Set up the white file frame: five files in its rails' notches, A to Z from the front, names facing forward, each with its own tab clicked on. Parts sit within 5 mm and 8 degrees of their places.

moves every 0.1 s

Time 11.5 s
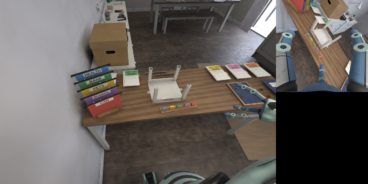C550 R613613329435540565568491573142t500418647i571541647m429541647e598523271

hold
B504500500
B513501499
B525502498
B538503497
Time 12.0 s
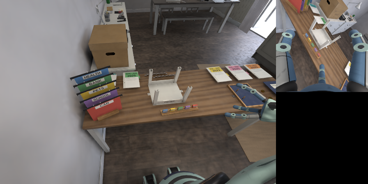C550 R613613329435540565568491573142t500418647i571541647m429541647e598523270

B548504496
B556505495
B560505495
B562505494
B561505494
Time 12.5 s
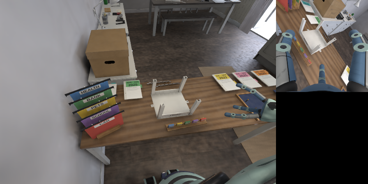C550 R613613329435540565568491573142t500418647i571541647m429541647e599523267

B559505495
B553504496
B544504496
B533503497
B522502498
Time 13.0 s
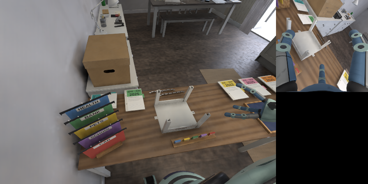C550 R613613328435541565568492573142t500418647i571541647m429541647e599522269

hold
hold
hold
hold
hold
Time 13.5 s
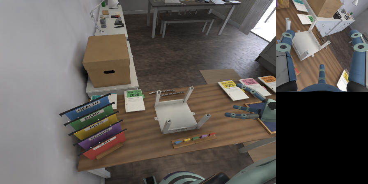C550 R613613329435540565568491573142t500418647i571541647m429541647e598523271

hold
hold
hold
R497495503t500511500i491495500m509495500
R494492508t500512500i490494500m510494500
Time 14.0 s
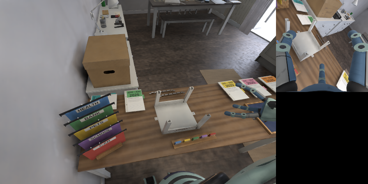C550 R612611330435540565568491573135t500425647i565538647m434538647e597522271

R487495517498498498500t500511499i491495499m509495499
R482502526496497496500t500507499i491495499m509495499
R479507530495495494500t500506500i490495500m510495500
R479509530494494493500t500505500i489494500m511494500
R480511530492493491500t500506500i489494500m511494500
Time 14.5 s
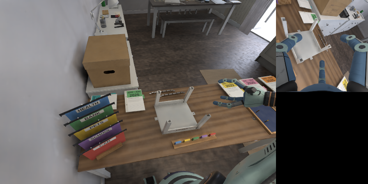C550 R602614344435552555560492580104t500437647i550529647m450529647e590521277

R480512529492492490500t500507500i490494500m510494500
R480512530492492490500t500508500i490494500m510494500
R480513530492492489500t500508500i490494500m510494500
R480514530493491489500t500509500i490494500m510494500
R479515529494491489500t500509500i490494500m510494500
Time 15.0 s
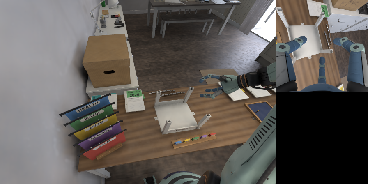C550 R591622360440572535544494590072t500449647i535521647m465521647e583523286

R480515529494492488500t500511500i490494500m510494500
R480515529494492488500t500512500i490494500m510494500
R479515529495492488500t500512500i490494500m510494500
R480515529495492488500t500512500i496497500m504497500
R480515529495492487500t500512500i496498500m504498500
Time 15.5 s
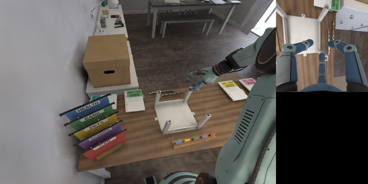C550 R580631375454587517528496596041t500468647i523513647m477513647e576528298

R479515530496492487500t500502499i495497498m505497498
R479515529497492488500t500510496i483490493m517490493
R479515528497492488500t500503499i497498499m503498499
R479515529498492487500t500512497i490494495m510494495
R479516529498491487500t500499503i509505504m492505504
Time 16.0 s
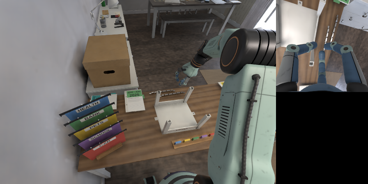C550 R569640390474596505511497599016t500479644i512507643m488507643e568538311

R479517528498491487500t500498502i508505503m492505503
R478518527499492486500
R479519526500492487500
R479520525500492487500
R479522524500492487500
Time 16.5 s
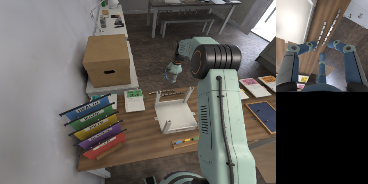C550 R558651405499600501494499600033t500475646i521512646m479512646e557553323

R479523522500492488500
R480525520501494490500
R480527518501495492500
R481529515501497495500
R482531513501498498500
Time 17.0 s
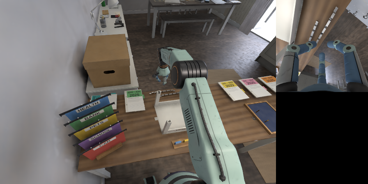C550 R547665414513599502485500599033t500475646i521512646m479512646e547572331

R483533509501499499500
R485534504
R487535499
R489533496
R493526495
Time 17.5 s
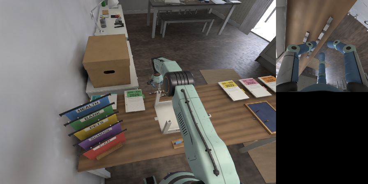C550 R540684415514599502484500599033t500475646i521512646m479512646e542587334

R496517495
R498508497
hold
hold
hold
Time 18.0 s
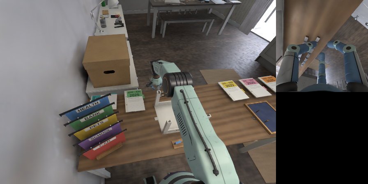C550 R539687414514599502484500599033t500475646i521512646m479512646e542588334

R502499499500504500500
R503498499500507500500
R503497499500510500500
R503498499501512500500
R503498499501515500500
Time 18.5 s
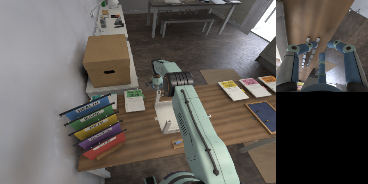C550 R541686413514599501501499600033t500475646i521512646m479512646e542588334

R503498499500516500500
R503498500500517500500
R503498500501518500500
R503498499501518500500
R503498499501519500500
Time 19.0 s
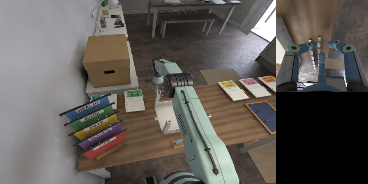C550 R542685413514599497535498594033t500475646i521512646m479512646e543590334

R503499499501519500500
R502499500501518500500
R502498500500518500500
R502498500500518500500
R502499499500518500500
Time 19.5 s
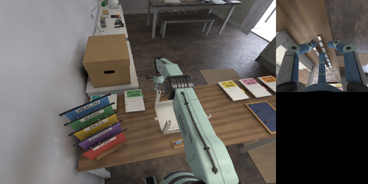C550 R543684412512599493565497576033t500475646i521512646m479512646e544593335

R502498499501518499500
R503498499501518499500
R503499499500518500500
R503499500500519500500
R503499500501518499500
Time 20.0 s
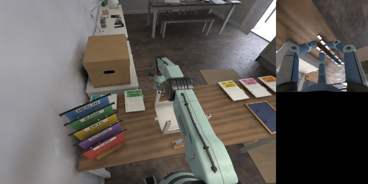C550 R545683412510599490587496549033t500475646i521512646m479512646e546597335

R503498499501518499500
R503498499500518500500
R503499500500518500500
R503500500500519500500
R502499499500519499500
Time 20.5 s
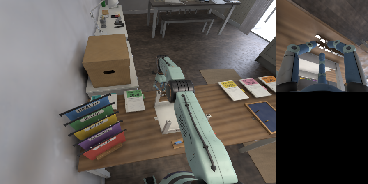C550 R546682412507599487599495516033t500475646i521512646m479512646e548600335

R502499499500518499500
R503501499500518500500
R504501499500518500500
R503501499500518499500
R502501499500518499500
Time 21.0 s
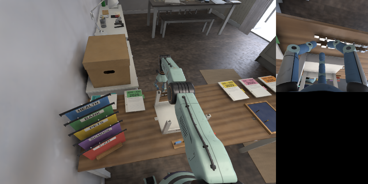C550 R547683411504599485598494481033t500475646i521512646m479512646e550604335

R502502499500518500500
R503502500500518500500
R502502500500519499500
R502503499500519499500
R502503499500518500500
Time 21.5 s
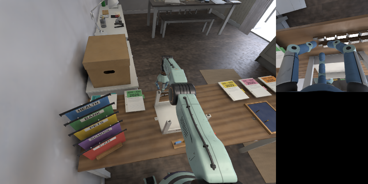C550 R549684411499599484585492448033t500475646i521512646m479512646e552606335

R502502500500518500500
R501502500500518500500
R501503500499518500500
R501503500499518499500
R501504500499518499500
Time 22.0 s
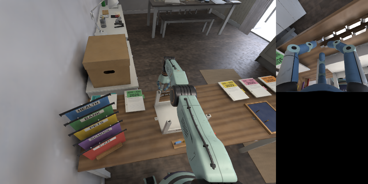C550 R549685410495599484562491422033t500475646i521512646m479512646e554608335

R500502500500518500500
R500504499500518500500
R501503500500518500500
R501503500500517500500
R501503500500515500500
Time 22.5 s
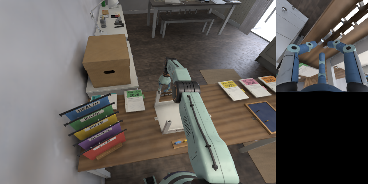C550 R549687410490599486533490406033t500475646i521512646m479512646e555602335

R501503500500513500500
R500504500499510500500
R500504500499508500500
R500504500500505500500
hold
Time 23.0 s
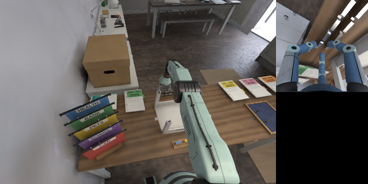C550 R549689410488598487518490402033t500475646i521512646m479512646e556602335

hold
R502502500
R504506499
R504511499
R503515500
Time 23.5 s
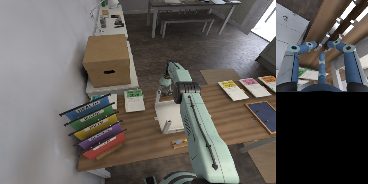C550 R551692410488598487519490402033t500475646i521512646m479512646e556604335

R502514500
R501509500
R500505500
hold
hold
Rt500504500i497498500m504498500
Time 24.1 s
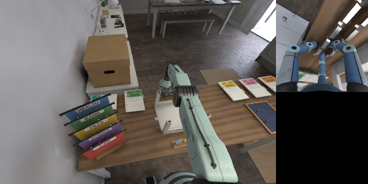C550 R551696410488598488519490402033t500476646i521512646m479512646e557610335

hold
Ri496498500m504498500
Rt500503500i496498500m504498500
Rt500503500i496498500m504498500
Rt500503500i496498500m504498500
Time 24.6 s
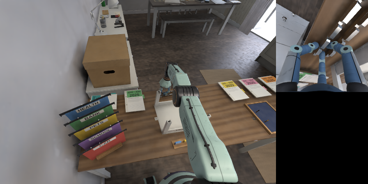C550 R551696410488598488519490402020t500482646i516509646m485509646e557610335

Rt500503501i496498500m504497500
Rt500503501i496498500m504497500
Rt500504500i496497500m504497500
Rt500499500i496497500m500499500
Ri496497500m499500500
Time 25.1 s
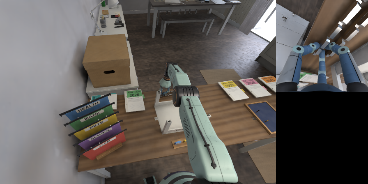C550 R551696410488598488519490402013t500484647i511507647m488507647e557609335

Ri495496500
Ri495496499
Ri494496499
Rt500506498i492494495m508495496
Rt500517492i480487484m521488486
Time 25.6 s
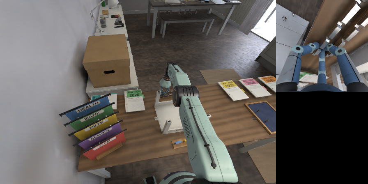C550 R551696410488598488519490402007t500483646i505505646m491505645e557610335

Rt500526484i471481471m531482474
Rt500528482i471480470m530483473
R500499500i471481471m529483474
R500495500
R500490500t500525485i473482474m526484477
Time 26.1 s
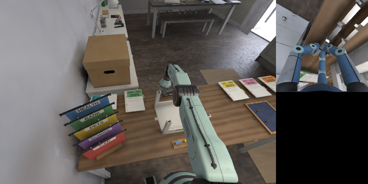C550 R551695410488598487519490402003t500485645i503505645m493505644e557609335

R500483500t500519490i479485482m520488485
R500478500
R500481500t500522487i476483478m523486481
R500487500t500525485i473482475m526484478
R500494500t500527483i471480471m528483475
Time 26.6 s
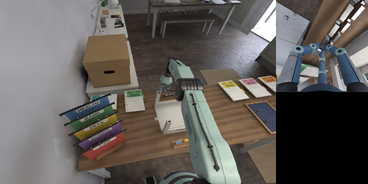C550 R551686410488598487519490402003t500485646i503505645m493504644e557598335

R500497500
hold
hold
R500494500
R501485499500499499500
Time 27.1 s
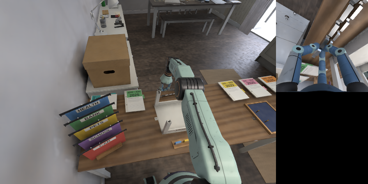C550 R551684410488598487519490402003t500485646i503505645m493504644e557597335

R503471496500495499500
R505461492501491499500
R508459487502487499500
R511463483502483498500
R514467480501482498500
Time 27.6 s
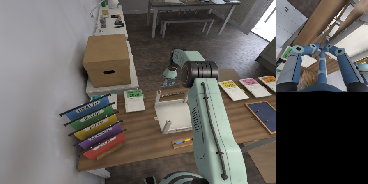C550 R556665404493599488541492409003t500485646i503505645m493504644e557572331

R515471478501482498500
R517475475502481499500
R519477473502481499500
R520480472502482499500
R520483471502482499500
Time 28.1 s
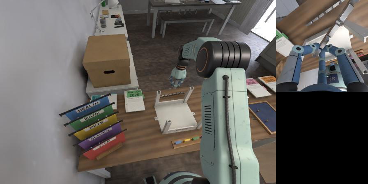C550 R566652390498600491569495428003t500485646i503505645m493504644e559549320

R520486470502482499500
R521487470502482499500
R522489469502482500500
R522490469501482500500
R522491468502481500500
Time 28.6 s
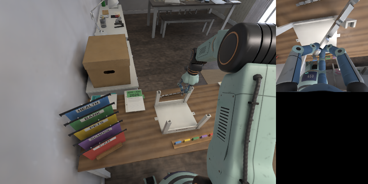C550 R578646373501600496590498456003t500485646i503505645m493504644e563534308

R523492468502481500500
R523493468502482500500
R522494468502482501500
R522494468501482501500
R523495468501482501500
